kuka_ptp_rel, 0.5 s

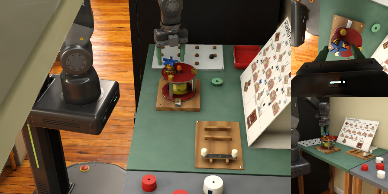R joints -23 14 108 0 59 84, 396 68 151, 0 0 -100, 88 48 0, 73. Torso joints 464. Base. Camera 729 -1367 1041, -24 78 -58, 96 26 -4

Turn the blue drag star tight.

PTP_REL {A1 -0.40, A2 -0.32, A3 0.29, A4 0.23, A5 0.09, A6 -59.47}
